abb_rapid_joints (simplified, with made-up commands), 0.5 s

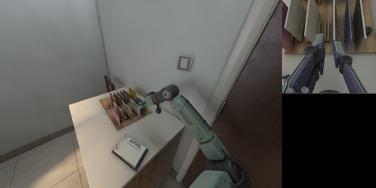R joints 53 73 -59 113 87 -77 10, 763 110 162, 40 61 -68, 74 -66 -15, 14. Torso joints 618. Base. Camera 245 18 552, 85 17 -50, 20 -98 0
MoveAbsJ [53.2,73.3,-59.4,113.4,87.0,-77.1,9.9], v10, fine, tool0;
g_MoveTo 14.0;
Set_torso [617.9];
Set_base [0.0,0.0,0.0];

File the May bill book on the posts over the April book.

MoveAbsJ [53.3,73.1,-62.2,116.8,77.9,-73.5,9.6], v40, fine, tool0;
